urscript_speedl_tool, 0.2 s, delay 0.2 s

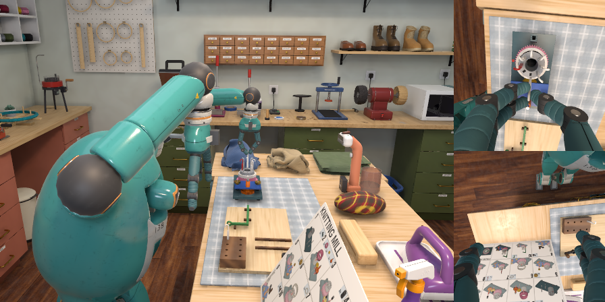R -59 322 741, 0 100 0, 9 0 100, 126, tips 0 -75 146, 12 74 147, -12 74 147. L 96 473 1492, -3 100 1, 100 3 0, 0, tips 0 9 146, 12 -7 147, -12 -8 147. Base. Camera 1540, 0 30 95, 100 -1 0

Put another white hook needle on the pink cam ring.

speedl(in_tool([0.000, 0.000, 0.000, 0.00, 0.00, 0.00]), a=5) # right
rq_move(0) # right
set_thumb([0.000, 0.000, 0.000]) # right
set_index([0.000, 0.000, 0.000]) # right
set_middle([0.000, 0.000, 0.000]) # right
speedl(in_tool([0.001, 0.000, 0.002, 0.01, -0.01, 0.00]), a=5) # left
rq_move(254) # left
set_thumb([0.000, 0.000, 0.000]) # left
set_index([0.000, 0.000, 0.000]) # left
set_middle([0.000, 0.000, 0.000]) # left
set_base([0.000, 0.000, 0.00])
